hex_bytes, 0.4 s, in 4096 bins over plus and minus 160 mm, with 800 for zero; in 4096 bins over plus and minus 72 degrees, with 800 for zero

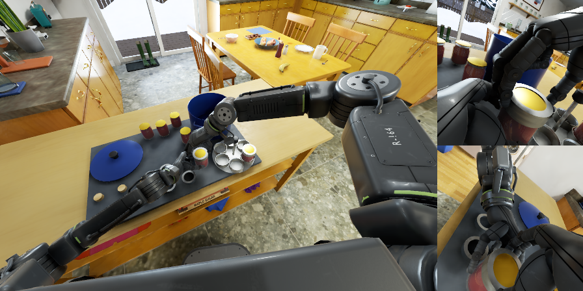R -67 456 323, 0 100 -1, -99 0 -14, 49, tips 10 9 104, 21 70 106, 7 71 105, -8 36 47, -19 35 42. L -70 500 320, 86 45 26, 29 0 -96, 46, tips 11 -11 104, 20 -70 105, 5 -70 106, -9 -35 47, -18 -35 43. Base. Camera 583, 0 79 62, 100 0 0

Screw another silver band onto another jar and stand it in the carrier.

7FB7FE8058048017739BB8108217EA7F77E97F37FA7FC7F38008008008008008008067F38027C28008205EF7BD98184E80872281B81070D83A80280D801800800800800800800
